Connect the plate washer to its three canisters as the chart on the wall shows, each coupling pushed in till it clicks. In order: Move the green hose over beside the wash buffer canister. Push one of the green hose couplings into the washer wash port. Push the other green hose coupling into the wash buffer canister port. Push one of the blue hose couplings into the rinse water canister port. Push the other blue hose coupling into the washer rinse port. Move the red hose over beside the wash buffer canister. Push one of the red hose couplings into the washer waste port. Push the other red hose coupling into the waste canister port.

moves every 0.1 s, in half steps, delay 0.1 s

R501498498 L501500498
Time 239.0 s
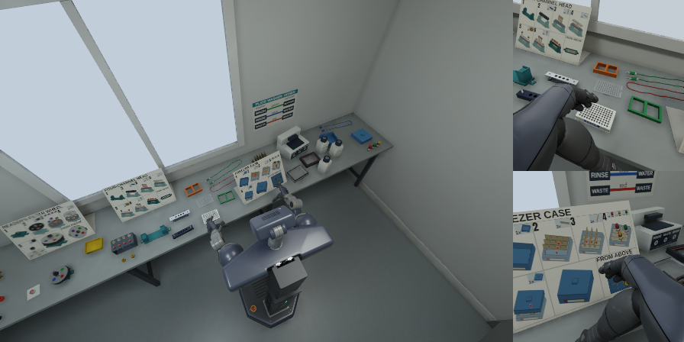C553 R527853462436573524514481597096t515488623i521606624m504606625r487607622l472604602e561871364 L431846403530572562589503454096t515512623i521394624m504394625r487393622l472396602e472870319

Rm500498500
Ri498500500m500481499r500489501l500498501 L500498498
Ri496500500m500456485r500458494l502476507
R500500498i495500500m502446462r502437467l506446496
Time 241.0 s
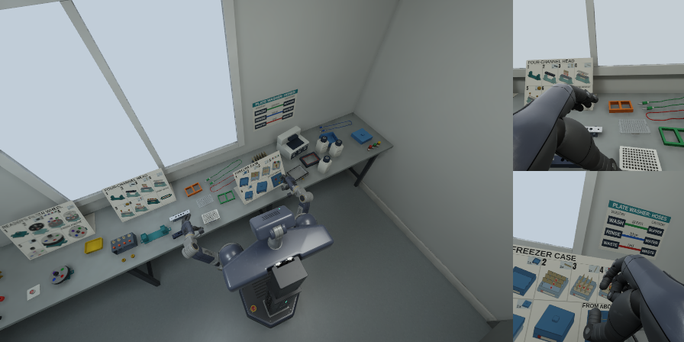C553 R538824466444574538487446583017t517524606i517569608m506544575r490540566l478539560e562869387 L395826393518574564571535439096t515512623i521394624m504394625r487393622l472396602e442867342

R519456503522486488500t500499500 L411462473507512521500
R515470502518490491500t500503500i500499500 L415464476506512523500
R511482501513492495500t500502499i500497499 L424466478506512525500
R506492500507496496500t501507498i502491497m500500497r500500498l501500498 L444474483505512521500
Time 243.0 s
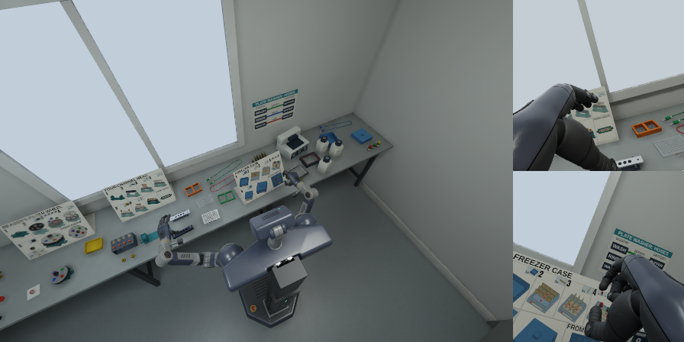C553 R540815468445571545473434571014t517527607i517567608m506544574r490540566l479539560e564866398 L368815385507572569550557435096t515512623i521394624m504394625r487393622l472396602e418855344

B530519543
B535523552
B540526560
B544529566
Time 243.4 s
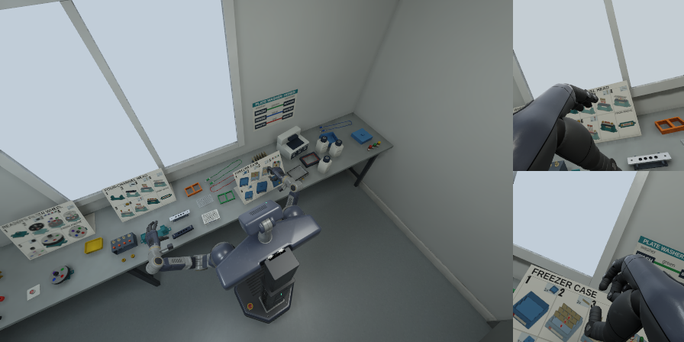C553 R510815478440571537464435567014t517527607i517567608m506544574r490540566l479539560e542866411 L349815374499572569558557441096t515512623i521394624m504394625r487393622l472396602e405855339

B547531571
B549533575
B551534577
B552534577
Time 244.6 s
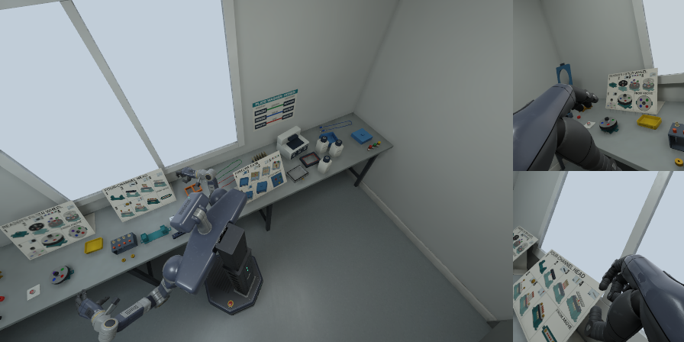C553 R358815467430571496432435533014t517527607i517567608m506544574r490540566l479539560e424866433 L289816289459572555581557487096t515512623i521394624m504394625r487393622l472396602e356855294

B511506516
B504502506
hold
hold
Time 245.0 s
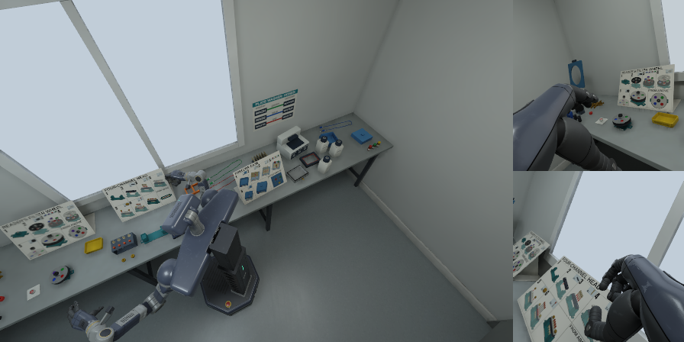C553 R345815462430571492430435529014t517527607i517567608m506544574r490540566l479539560e413866431 L287816280456572553582557491096t515512623i521394624m504394625r487393622l472396602e353855288

hold
hold
R501502506498506500500
R510506514494514501500
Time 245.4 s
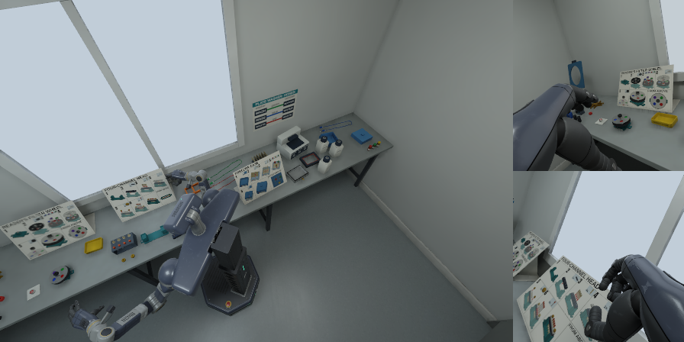C553 R346815462430571492430435529014t517527607i517567608m506544574r490540566l479539560e414866431 L287815280456572553582557491096t515512623i521394624m504394625r487393622l472396602e353855288

R519512524490524502500
R525514535488530501500
R530518544486534502500
R533520549486534502500
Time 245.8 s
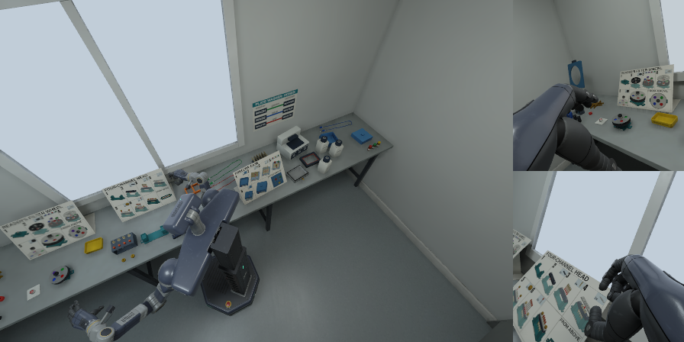C553 R349818468429570499437437544014t517527607i517567608m506544574r490540566l479539560e416868427 L287815280456572553582557491096t515512623i521394624m504394625r487393622l472396602e353855288

R539522554486534502500
R542522559488534503500
R547524562488534501500
R549526564486534502500
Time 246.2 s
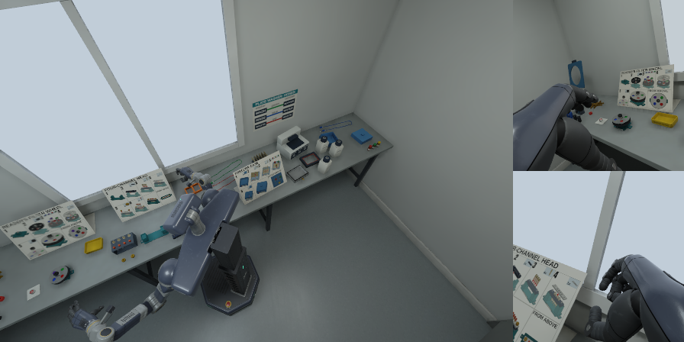C553 R357822480429569510452441565014t517527607i517567608m506544574r490540566l479539560e420869422 L287815280456572553582557491096t515512623i521394624m504394625r487393622l472396602e353855288

R552526565486534502500
R556528566488534501500
R559528568488534501500
R559530570486534502500
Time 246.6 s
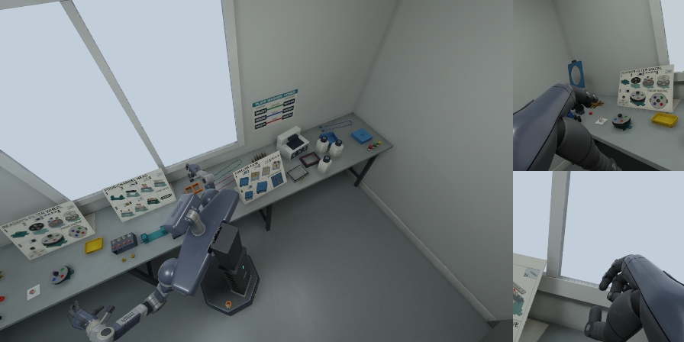C553 R368828495432570521472449581014t517527607i517567608m506544574r490540566l479539560e421870420 L287815280456572553582557491096t515512623i521394624m504394625r487393622l472396602e353855288

R561530569486534503500
R563532569488534501500
R565534568488534501500
R565536568488534501500
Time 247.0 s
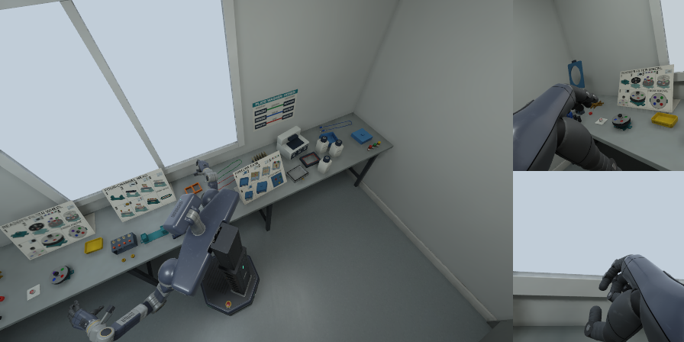C553 R380835509436572529492457590014t517527607i517567608m506544574r490540566l479539560e421869422 L287815280456572553582557491096t515512623i521394624m504394625r487393622l472396602e353855288

R567536568488534501500
R569536567486534502500
R569538567486534502500
R568538565488534501500
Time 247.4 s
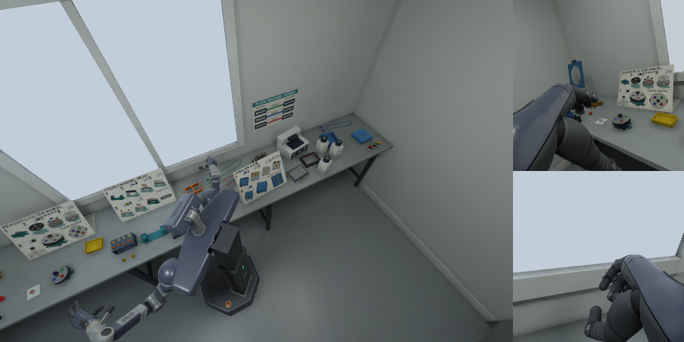C553 R396844526445575538519467593014t517527607i517567608m506544574r490540566l479539560e419868426 L287815280456572553582557491096t515512623i521394624m504394625r487393622l472396602e353855288

R570540563488534501500
R572540562488534501500
R569542561488534501500
R569544561488534501500
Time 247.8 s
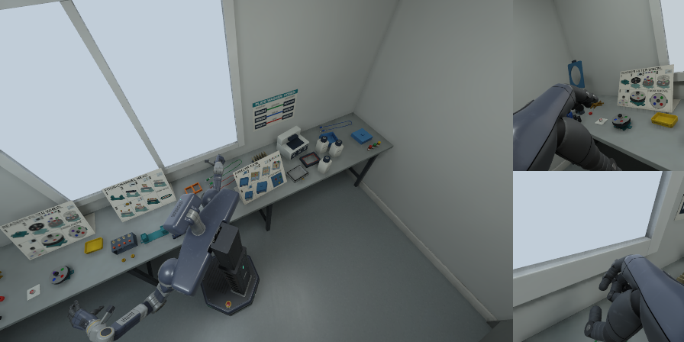C553 R409852539454578542540475589014t517527607i517567608m506544574r490540566l479539560e417866433 L287815280456572553582557491096t515512623i521394624m504394625r487393622l472396602e353855288

R571544558486534502500
R572544556486534502500
R569546552488534501500
R569546551488534501500
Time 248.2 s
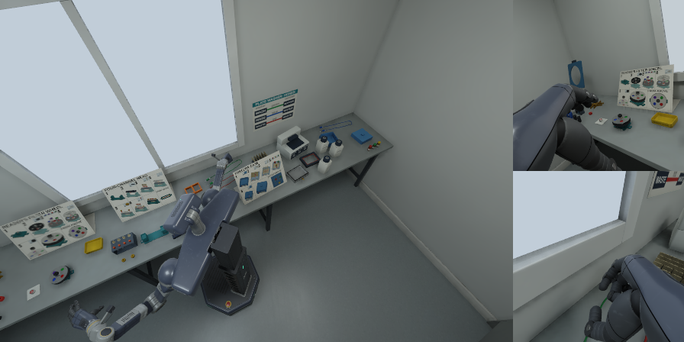C553 R427863554465582544564486576014t517527607i517567608m506544574r490540566l479539560e414861443 L287815280456572553582557491096t515512623i521394624m504394625r487393622l472396602e353855288

R566546549488534501500
R566548547488534501500
R562550542488536501500
R555544536488532501500
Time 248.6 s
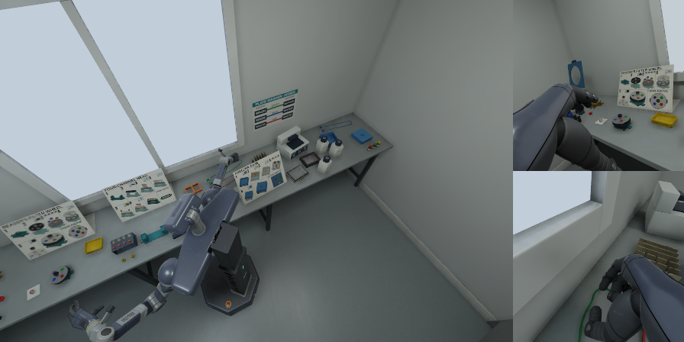C553 R442874565475586544581494558014t517527607i517567608m506544574r490540566l479539560e414854454 L287815280456572553582557491096t515512623i521394624m504394625r487393622l472396602e353855288

R532526521492520500500
hold
hold
hold
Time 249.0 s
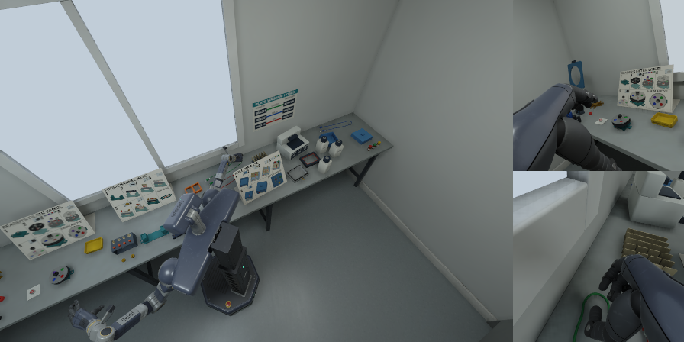C553 R450881570481589542589497545014t517527607i517567608m506544574r490540566l479539560e416848461 L287815281456572553582557491096t515512623i521394624m504394625r487393622l472396602e353855288

hold
hold
R519502512498510500500
R532508521496520499500
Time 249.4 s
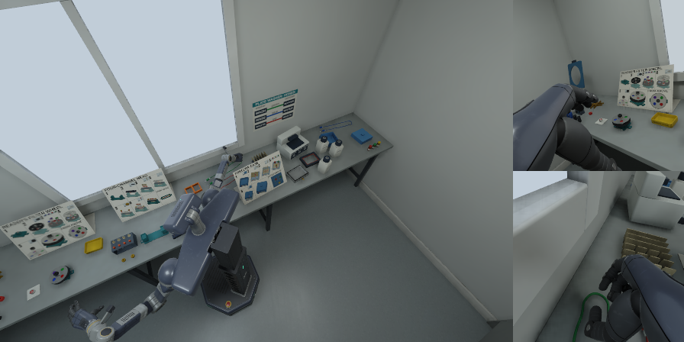C553 R449881570482589542589497545014t517527607i517567608m506544574r490540566l479539560e416848461 L287815280456572553582557491096t515512623i521394624m504394625r487393622l472396602e353855288

R527528516494518501500
R516548506495512503500
R508534500
hold
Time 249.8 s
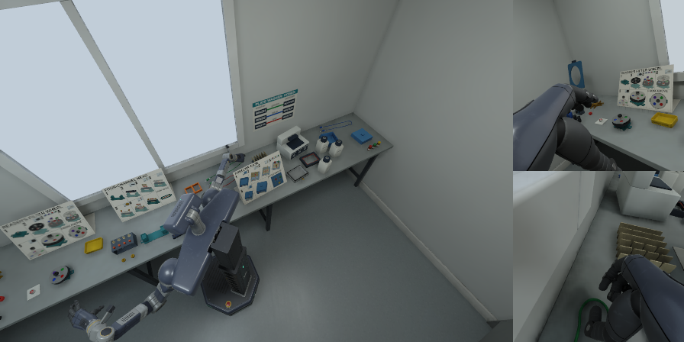C553 R455887574486590540594500534014t517527607i517567608m506544574r490540566l479539560e420843466 L287815280456572553582557491096t515512623i521394624m504394625r487393622l472396602e353855288

hold
R501498498
R504502499498500500500
R520516499
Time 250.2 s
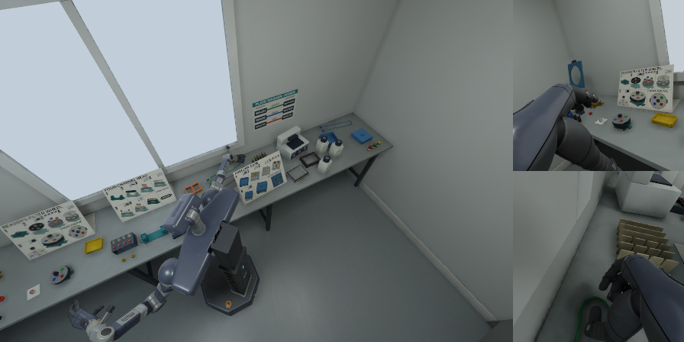C553 R455888573486590540594500534014t517527607i517567608m506544574r490540566l479539560e420843466 L287815280456572553582557491096t515512623i521394624m504394625r487393622l472396602e353855288

R535528499
R525532500
R510530499500500500500
R501524498 L501500498
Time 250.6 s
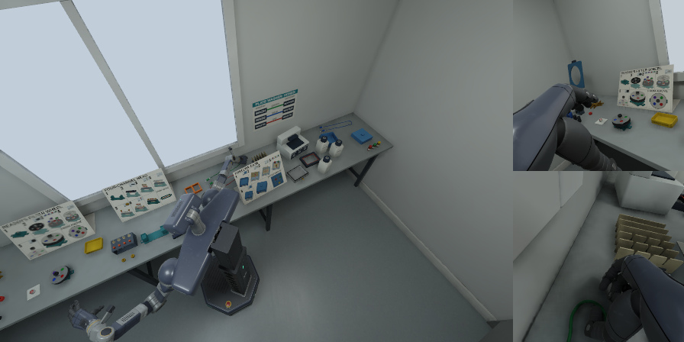C553 R460893573486591539594500534014t517527607i517567608m506544574r490540566l479539560e424843467 L287815280456572553582557491096t515512623i521394624m504394625r487393622l472396602e353855288

R500514498
R500506498
R501506498
R501506498
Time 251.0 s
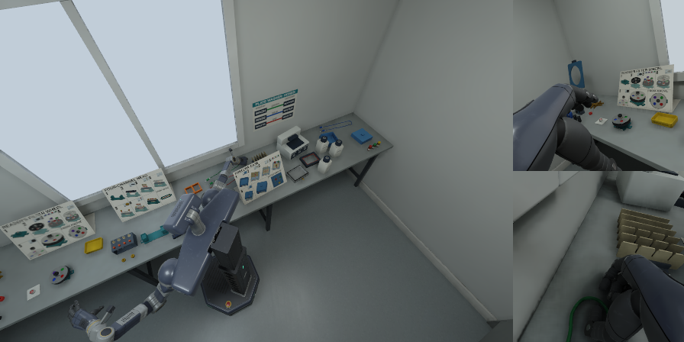C553 R460897574486591540594500534013t517527606i517567608m506544574r490540566l479539560e425842468 L287815280456572553582557491096t515512623i521394624m504394625r487393622l472396602e353855288

hold
Rt500504500i500496500
Rt500505500i500495500
hold
Ri501495500
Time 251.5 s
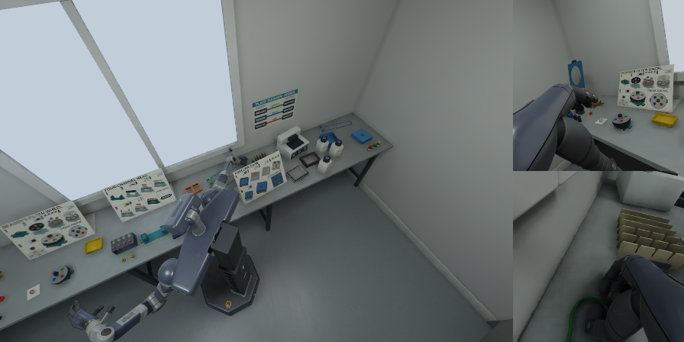C553 R460897574486591540594500534009t518530606i518564608m506544574r490540566l479539560e425842468 L287815280456572553582557491096t515512623i521394624m504394625r487393622l472396602e353855288

Ri501495500
Rt500502500i501495500
Rt500503500i500495500
Ri500495500
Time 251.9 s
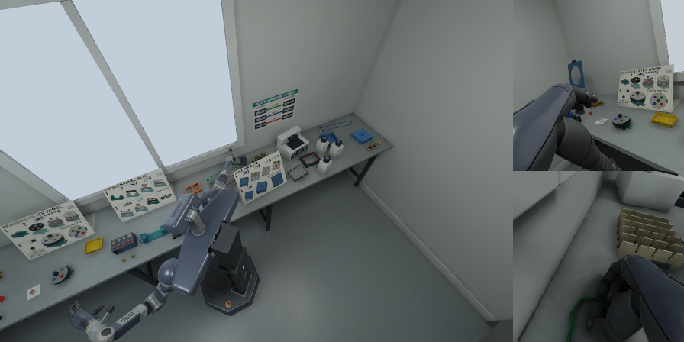C553 R460897574486591540594500534004t518532606i519559608m506544574r490540566l479539560e425842468 L287815280456572553582557491096t515512623i521394624m504394625r487393622l472396602e353855288

Rt499503500i500495500
Rt500503500i501495500
Rt500503500i501496500
Rt499503500i500497500
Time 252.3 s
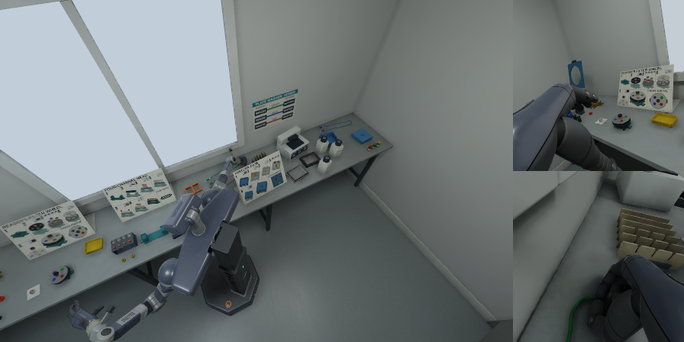C553 R460897574486591540594500534000t518535606i519554608m506544574r490540566l479539560e425842468 L287815280456572553582557491096t515512623i521394624m504394625r487393622l472396602e353855288

Rt499503500i500496499
Rt499504500i500496499
Ri501496499
Rt500504500
Rt500502499i500497498m500500499
Rt500504498i500495497m500500497r500500497l500500497
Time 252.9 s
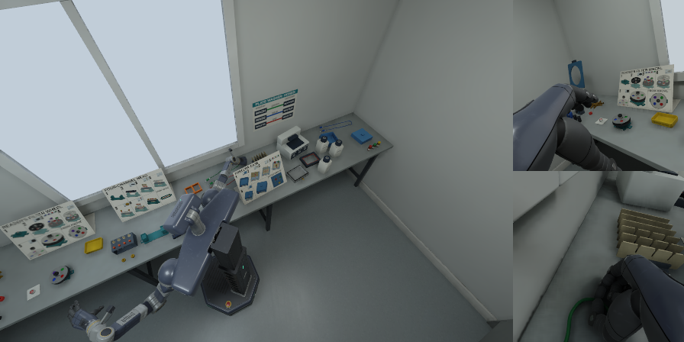C553 R460897574486591540594500534000t518537607i519551608m506544574r490540566l479539560e425842468 L287815280456572553582557491096t515512623i521394624m504394625r487393622l472396602e353855288

Ri501495497
Rm500500497r500500497
R501504498m500500497r500500497l500500498
R501498498m500500497l500500498
R501490498m500500497r500500497l501501498
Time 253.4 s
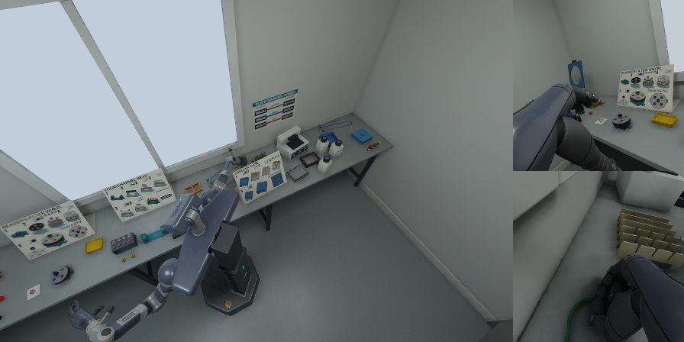C553 R460897574486591540594500534000t518537606i520551608m506544570r490540562l479540556e425842468 L287815280456572553582557491096t515512623i521394624m504394625r487393622l472396602e353855288

R501478498m500500497r500500497l501501498
R500468498t500503499i500497498m500500497r500501498l500501498
R500458498m500500499l500500499
R501454498m500500501r500501500l500500501
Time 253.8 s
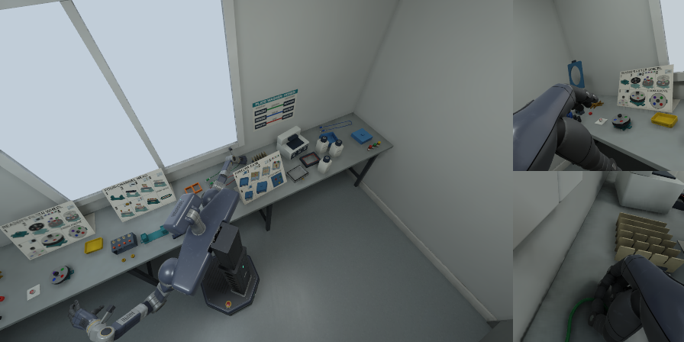C553 R460893574486591539594500534000t518537607i519551608m506544566r490540559l479541553e424843467 L287815281456572553582557491096t515512623i521394624m504394625r487393622l472396602e353855288

R502470500r500501501
hold
Rm500500501
R501498498
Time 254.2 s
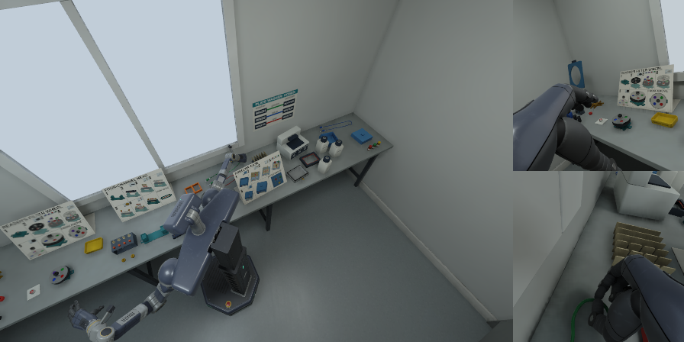C553 R460887574486591539594500534000t517537607i519551608m506544567r490541560l479541554e423842468 L287815280456572553582557491096t515512623i521394624m504394625r487393622l472396602e353855288

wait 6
R501498498
hold
hold
R499488496
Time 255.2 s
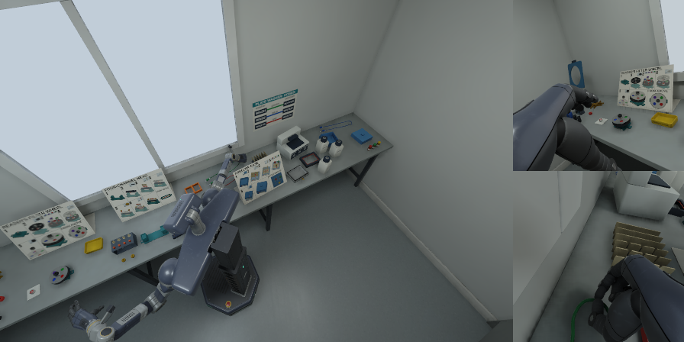C553 R460887573486591539594500534000t517537607i519551608m506544567r490541560l479541554e422842467 L287815280456572553582557491096t515512623i521394624m504394625r487393622l472396602e353855288

R494474493
R484454487
R475436482
R464422472500496500500
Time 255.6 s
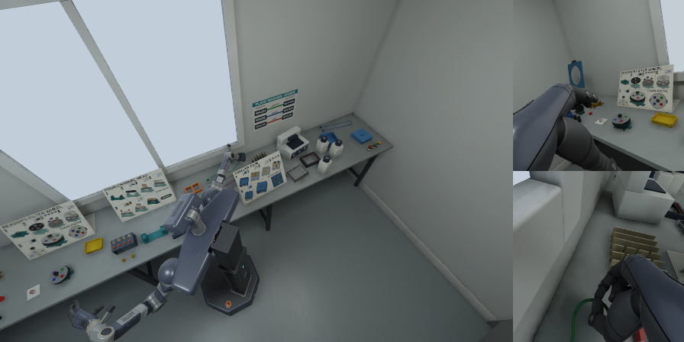C553 R457880572486591539594500534000t517537607i519551608m506544568r490541560l479541554e420843467 L287815281455572553582557491096t515512623i521394624m504394625r487393622l472396602e353855288

R458418463502492500500
R454418458506490499500
R452418457506488499500t500504498
R447422456506484499500i501496497m500500499
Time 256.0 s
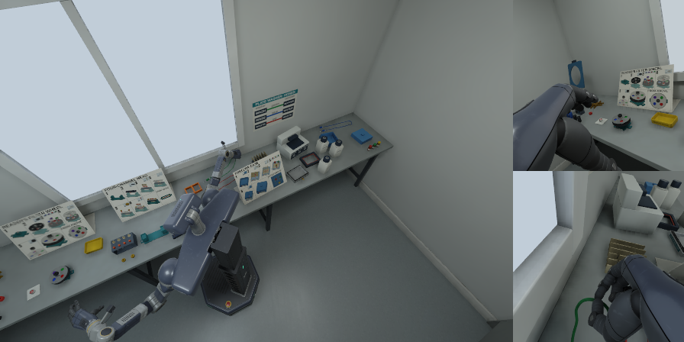C553 R447862564484590541592498539000t517537607i519551608m506544568r490541560l479541554e412846462 L287815280455572553582557491096t515512623i521394624m504394625r487393622l472396602e353855288

R445424454508482498500r499500499l500500499
R444428450509482496500i501495497m500501498r499501498
R442430449509480496500l500500498
R440434449510480498500
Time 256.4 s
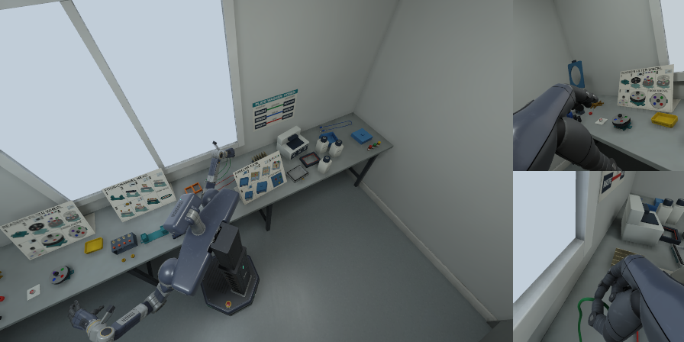C553 R435845554481587545586493550000t517537607i519551608m506544566r490542559l478541553e406849456 L287815280455572553582557491096t515512623i521394624m504394625r487393622l472396602e353855288

R438436450510478498500m500500499
R437438448510478498500r500500499
R437438448512476497500
R439438447512476497500
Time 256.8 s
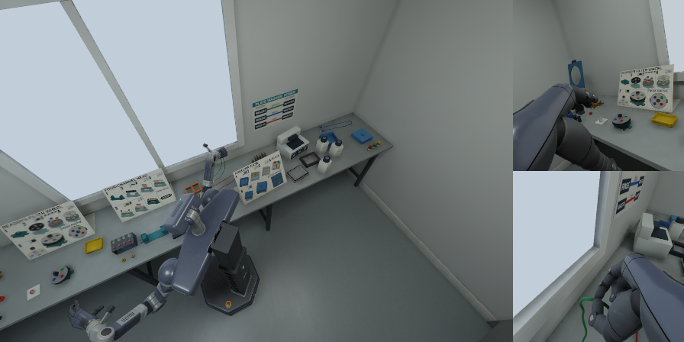C553 R420831542475584548576486563000t517537607i519551608m507544565r490542558l478541552e402851451 L287815280456572553582557491096t515512623i521394624m504394625r487393622l472396602e353855288

R440436449512476497500
R442434451512474497500
R442432451512474497500
R446428452512474497500i501496497
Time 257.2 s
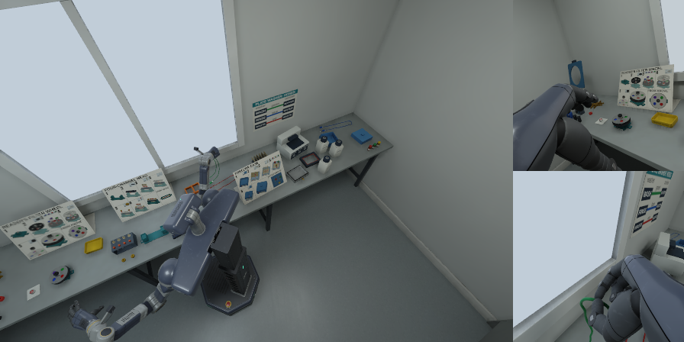C553 R406817531468580551563478575000t517537607i519551608m507544565r490542557l478541552e398851449 L287815280456572553582557491096t515512623i521394624m504394625r487393622l472396602e353855288

R447426454514474497500
R451424455513474495500r500500501
R453424454513474495500t500503499i500497498m500500501l501500501e479460524
R453422454514472497500m500500502r500500502l501500502
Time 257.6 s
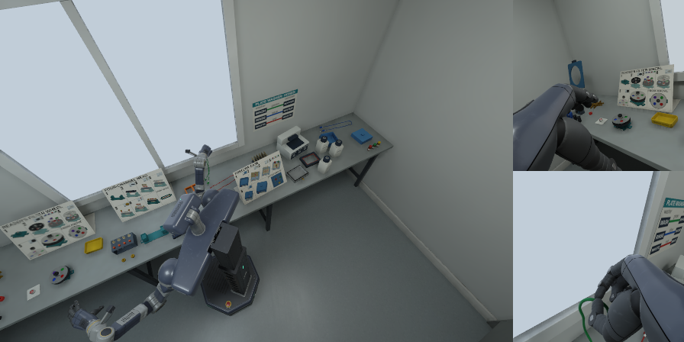C553 R394800521461576551546468583000t518537607i519551608m507544565r490542558l478541552e392845451 L287815280456572553582557491096t515512623i521394624m504394625r487393622l472396602e353855288

R456422456512472497500i501497498
R455422454512472497500m500500502r500499501
R453422454514474497500r500499501
R453422452514474497500
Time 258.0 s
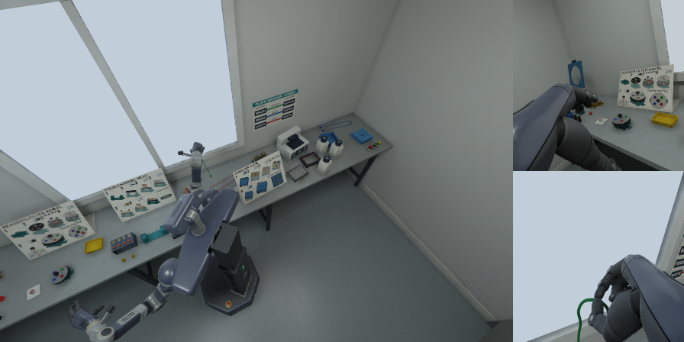C553 R383783511453573550527458587000t518537607i520551608m507544567r490542560l479541554e386834457 L287815280456572553582557491096t515512623i521394624m504394625r487393622l472396602e353855288

R455424452514472497500
R454426450514472497500
R454426450512474497500
R452426450512476497500t500503498i500496497
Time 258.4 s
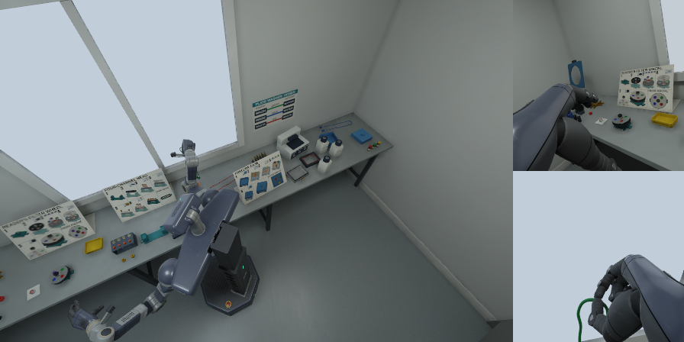C553 R372766500445569547508449585000t518537607i520551608m507544567r490541560l479541554e380820459 L287815280456572553582557491096t515512623i521394624m504394625r487393622l472396602e353855288

R452426450512476497500
R451426446512476497500t500504498m500500499r500501499
R453428446512476497500i501495497m500500498r500501498l500500499
R453432444512476497500
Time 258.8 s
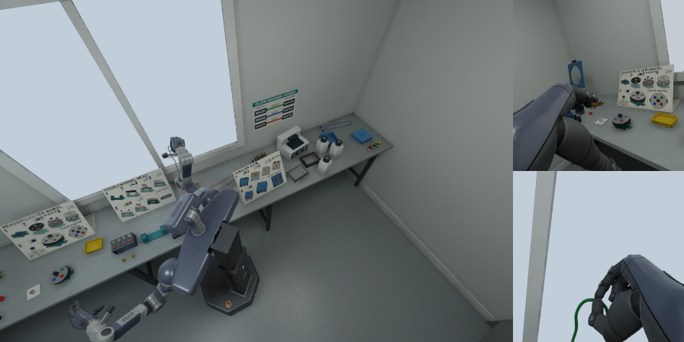C553 R360750488439567542491441581000t518537606i519551608m507544567r490542560l479541554e373805457 L287815280456572553582557491096t515512623i521394624m504394625r487393622l472396602e353855288

R450434443512478497500m500500498r500500498l500500499
R447436439512478497500
R449440437510480499500l500501499
R448446435508482500500
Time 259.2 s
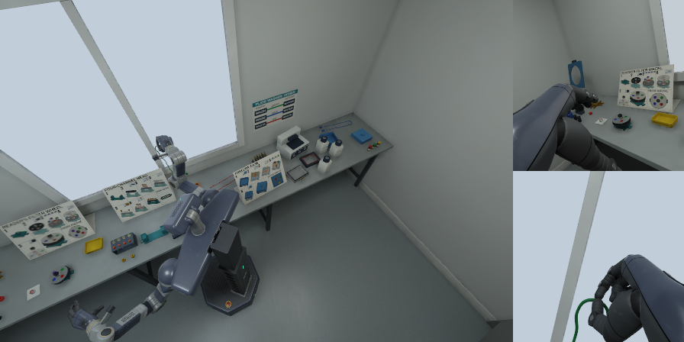C553 R348736475435566537476435572000t518537607i519551608m507544565r490542558l478541553e368792451 L287815280456572553582557491096t515512623i521394624m504394625r487393622l472396602e353855288

R448450433508482498500
R448456433508482498500
R450462434508484498500
R456470439506488500500
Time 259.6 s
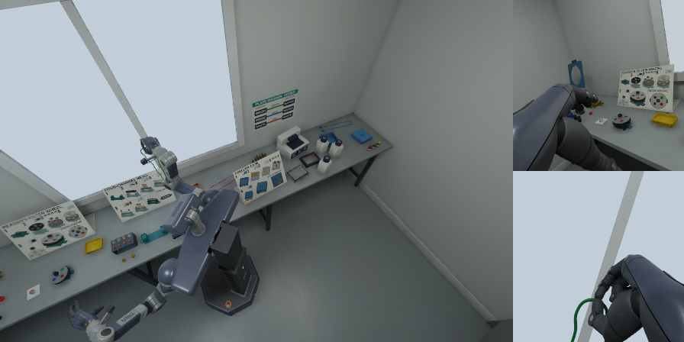C553 R336725459431565532466432565000t518537607i519551608m507544565r490542558l478542552e364784442 L287815280456572553582557491096t515512623i521394624m504394625r487393622l472396602e353855288

R463474445506490500500
R468478455504492499500e495486479
R474480463502494500500
R480484472
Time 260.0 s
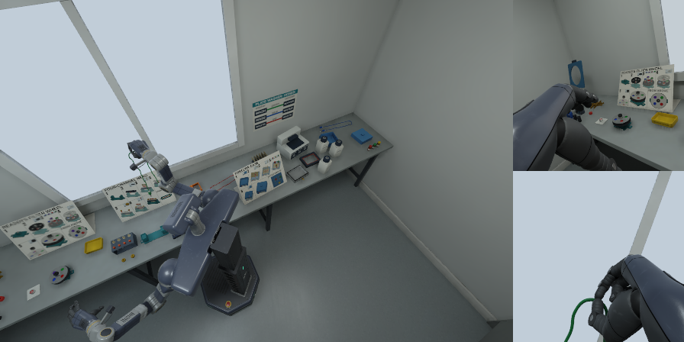C553 R327720448430565530461430560000t518537607i519551608m507544565r490542558l478542552e362780435 L287816280456572553582557491096t515512623i521394624m504394625r487393622l472396602e353855288

R486488477t500503499i501496498l501499500
R492492484i501497498m500500502r500500501l501499501
R496494493r500500502l501499502
R502498500m500500502
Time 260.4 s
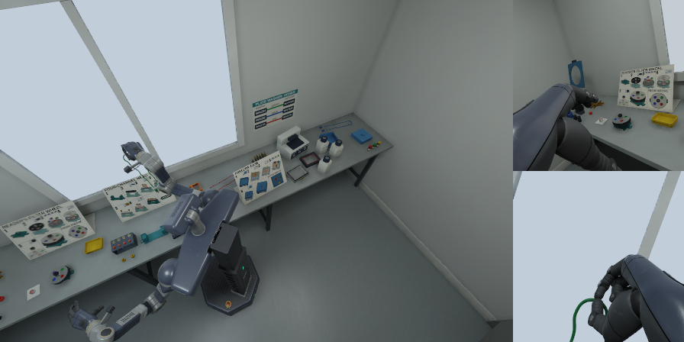C553 R323718443430564530460430559000t518537607i519551609m507544565r490542558l478541552e361777432 L287815280456572553582557491096t515512623i521394624m504394625r487393622l472396602e353855288

R504500501m500500502
Rr500500501l500500501
hold
hold
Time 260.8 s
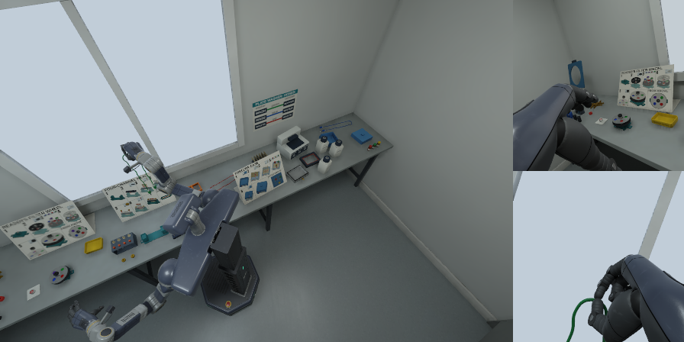C553 R323718442429564530460430559000t518537607i520551609m507544568r490542560l479540554e361777431 L287815280456572553582557491096t515512623i521394624m504394625r487393622l472396602e353855288

hold
R505498505
hold
R505500505
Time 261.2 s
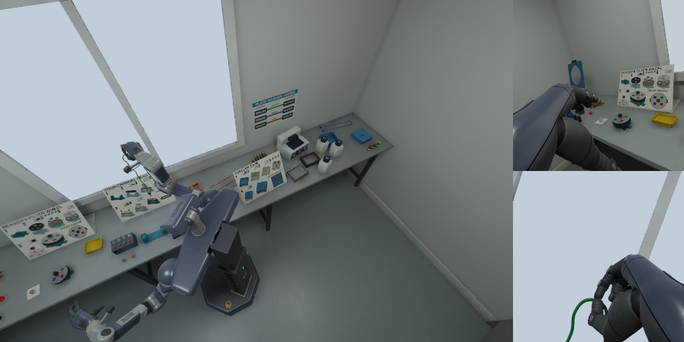C553 R323718443429564530460430559000t518537607i520551609m507544568r490542560l478540555e361777431 L287815280456572553582557491096t515512623i521394624m504394625r487393622l472396602e353855288

R505500503
hold
hold
hold
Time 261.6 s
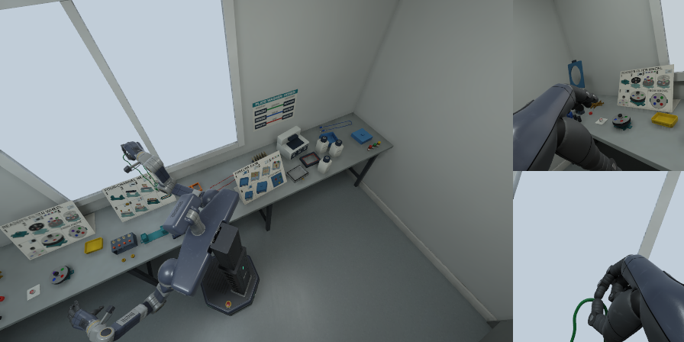C553 R323718443429564530460430559000t518537607i520551609m507544568r490542560l478540555e361777432 L287815280456572553582557491096t515512623i521394624m504394625r487393622l472396602e353855288

hold
hold
B499499499
B497498494
